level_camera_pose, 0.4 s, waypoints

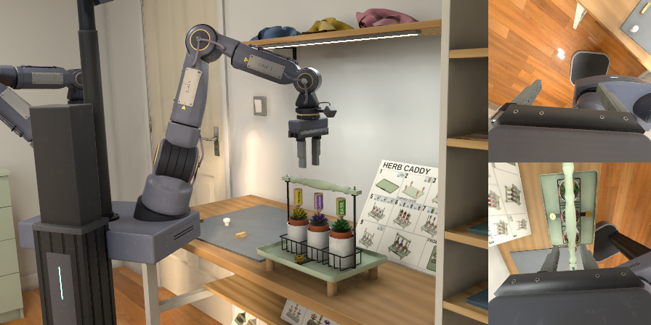R 170 253 1451, 0 100 0, -78 0 -63, 40. L -572 226 1833, 0 100 0, 92 0 -39, 110. Base. Camera 564, -1 17 99, 100 4 0
R543563613500600500422500437040 L357556708500600500592500461110 B500500500

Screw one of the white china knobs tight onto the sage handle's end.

R525567644500600500456500410040 L357557709500600500592500461110
